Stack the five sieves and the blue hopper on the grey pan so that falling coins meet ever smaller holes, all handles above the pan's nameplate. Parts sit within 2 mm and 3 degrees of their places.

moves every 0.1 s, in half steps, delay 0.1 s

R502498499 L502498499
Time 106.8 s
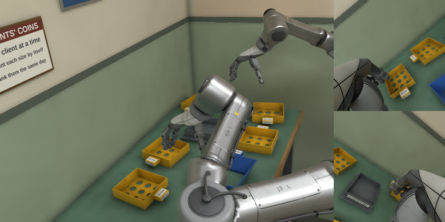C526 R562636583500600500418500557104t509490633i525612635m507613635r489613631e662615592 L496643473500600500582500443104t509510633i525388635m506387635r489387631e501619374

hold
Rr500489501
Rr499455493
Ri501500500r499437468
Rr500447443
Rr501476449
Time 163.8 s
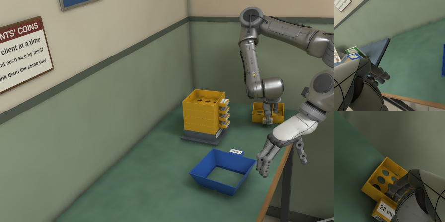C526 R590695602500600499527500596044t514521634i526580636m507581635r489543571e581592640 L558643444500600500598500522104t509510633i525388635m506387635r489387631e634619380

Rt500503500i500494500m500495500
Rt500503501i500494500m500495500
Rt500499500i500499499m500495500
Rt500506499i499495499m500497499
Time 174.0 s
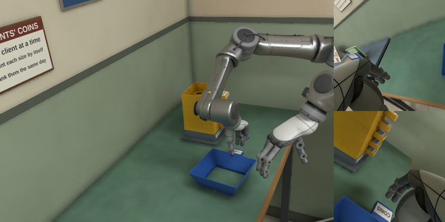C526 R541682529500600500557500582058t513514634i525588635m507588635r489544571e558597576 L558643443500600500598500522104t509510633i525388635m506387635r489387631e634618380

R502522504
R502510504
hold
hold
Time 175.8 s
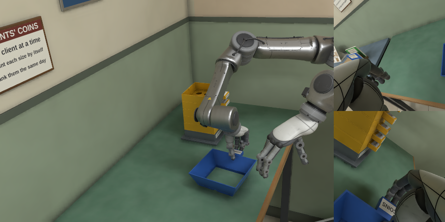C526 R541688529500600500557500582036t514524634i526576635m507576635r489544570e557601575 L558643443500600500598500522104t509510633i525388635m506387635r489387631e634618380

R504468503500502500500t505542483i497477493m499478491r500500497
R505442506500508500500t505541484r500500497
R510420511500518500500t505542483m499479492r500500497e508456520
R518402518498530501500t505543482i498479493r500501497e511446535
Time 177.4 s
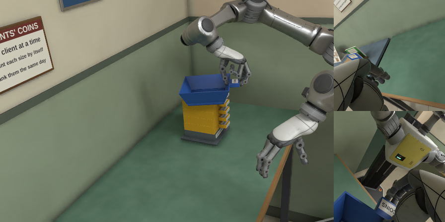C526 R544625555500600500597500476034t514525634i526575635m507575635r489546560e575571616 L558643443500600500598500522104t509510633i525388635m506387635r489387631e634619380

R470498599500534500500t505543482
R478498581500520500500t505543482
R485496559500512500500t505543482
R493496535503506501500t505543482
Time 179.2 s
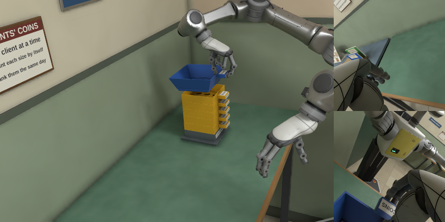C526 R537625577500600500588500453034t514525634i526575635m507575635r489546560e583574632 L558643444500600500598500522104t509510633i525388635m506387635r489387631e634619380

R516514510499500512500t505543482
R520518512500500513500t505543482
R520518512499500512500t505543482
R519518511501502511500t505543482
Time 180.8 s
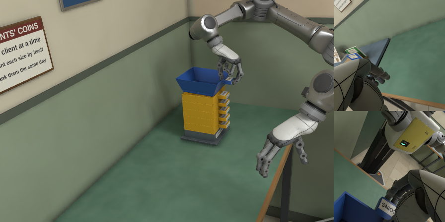C526 R544634581489599501587510453034t514525634i526575635m508575635r489546560e591576642 L558643444500600500598500522104t509510633i525388635m506387635r489387631e634619380

R496502497503500492500t505543482
R496502497502500495500t505543482
R497500499502500495500t505543482
R496498497t505543482
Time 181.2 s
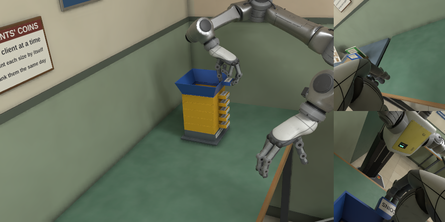C526 R543635581495600502588506453034t514525634i526575635m508575635r489546560e588576639 L558643444500600500598500522104t509510633i525388635m506387635r489387631e634619380

R496498497t505543482
Rt505543482
Rt505543482
R504498500t505543482
Rt505543482
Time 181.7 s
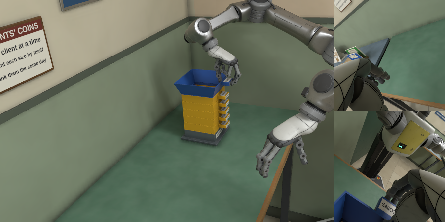C526 R542635581496600503588505453034t514525634i526575635m508575635r489546560e587576638 L558643444500600500598500522104t509510633i525388635m506387635r489387631e634619380

Rt505543482
Rt505543482
Rt505543482
Rt505543482
R505498502t505543482
Rt505543482
Rt505543482
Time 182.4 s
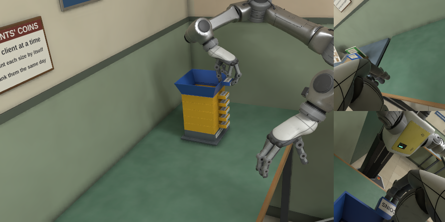C526 R542635581496600503588505453034t514525634i526575635m508575635r489546560e587576639 L558643444500600500598500522104t509510633i525388635m506387635r489387631e634619380

Rt505543482
Rt505543482
R502500499t503533489i498484496m499485495
Rt501512498i499495499m499495499
Rt500499500i500501500m500500501
Rm500501500
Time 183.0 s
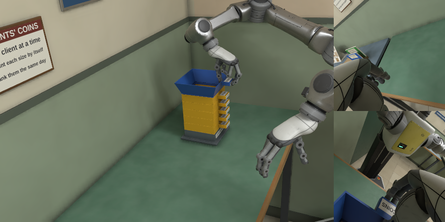C526 R542635581496600503588505453035t514524634i526575635m507576635r489546560e587576639 L558643444500600500598500522104t509510633i525388635m506387635r489387631e634619380

Ri500501500
Rt500500499m500501499
Rt500498500i500503500m500503500
Rt499494500i500507500m500507500r500499503
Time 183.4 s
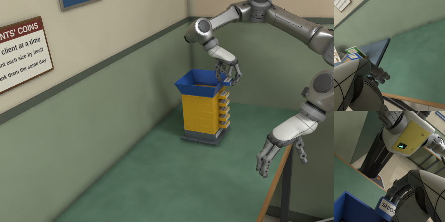C526 R542635581496600503588505453040t514522634i526577636m507578635r489546560e587576639 L558643444500600500598500522104t509510633i525388635m506387635r489387631e634619380

Rt499492500i500509500m500509500r500499506
Rt499496500i500505500m500505500r500499506
Ri500501500m499501500r500499506
Rt500502500r500499505
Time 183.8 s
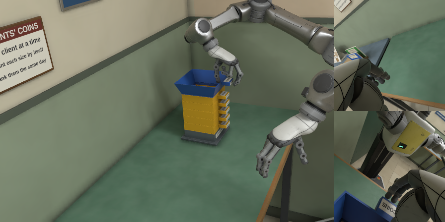C526 R542635581496600503588505453054t513515634i526585636m507586635r489545566e587576639 L558643444500600500598500522104t509510633i525388635m506387635r489387631e634619380

R503494501t500499500i500501500m500501500r500499504
R503478501499500498500t500498500i500503500m500503500r500499503
R503456501498500496500t500499500i500502500m500502500
R502432499498500496500t499496500i500504500m500504500e499478485
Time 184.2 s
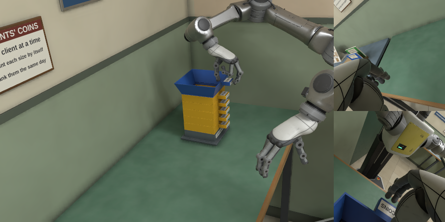C526 R542632581497600502588504453056t513515634i526587636m507587635r489543571e587576639 L558643444500600500598500522104t509510633i525388635m506387635r489387631e634619380

R502416499498500496500t499493500i500507500m500506500e500474482
R502410499498500496500t498490500i500510500m500509500e499474480
R503416501498500496500t498490500i500510500m500511500e496480479
R502434499t498489500i500510500m500511500e497484481
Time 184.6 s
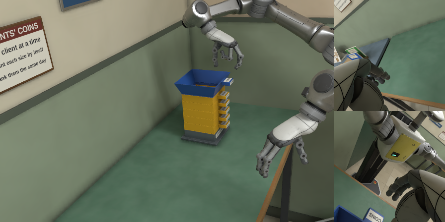C526 R542615581499600500588501453072t511507634i526595636m507595635r489543571e588571636 L558643444500600500598500522104t509510633i525388635m506387635r489387631e634618380

R502454499t498489500i500510500m500511500
R502474499t498489499i500509500m500511500
Rt499492499i500508499m500509500
Ri500505499
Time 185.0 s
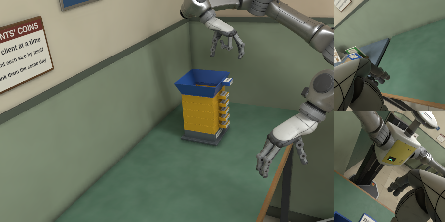C526 R542607581500600500588500453100t509493634i526609636m507609635r489543571e588569634 L558643444500600500598500522104t509510633i525388635m506387635r489387631e634619380

hold
hold
hold
hold
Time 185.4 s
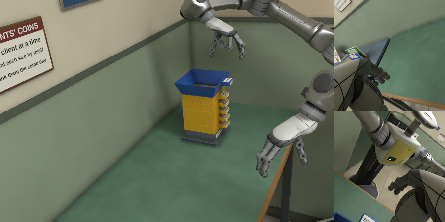C526 R542607581500600500588500453104t509490633i526612635m507612635r489543571e588569634 L558643444500600500598500522104t509510633i525388635m506387635r489387631e634619380

hold
hold
hold
hold
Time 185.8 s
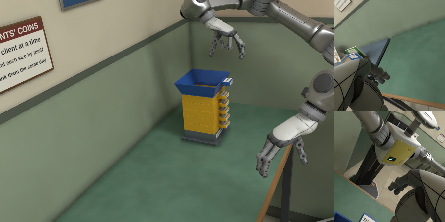C526 R542607581500600500588500453104t509490633i526612635m507612635r489543571e588569634 L558643444500600500598500522104t509510633i525388635m506387635r489387631e634619380

done
